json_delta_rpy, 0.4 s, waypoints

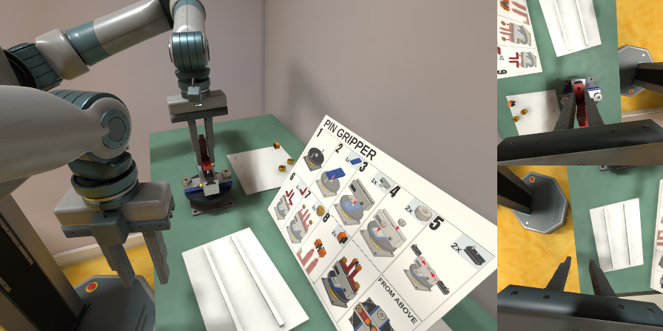R 486 -218 148, 0 0 -100, 99 10 0, 44. L 530 109 165, 0 0 -100, -94 -34 0, 21. Base. Camera 666 -472 519, -4 84 -55, 100 2 -3

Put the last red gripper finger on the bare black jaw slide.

{"left": {"position": {"x": 0.3, "y": -0.1, "z": -12.9}, "rotation": {"roll": 0.0, "pitch": 0.0, "yaw": 0.5}, "grip": 0.00}, "base": {"forward": 0.0, "left": -0.1, "turn_left": 0.0}}
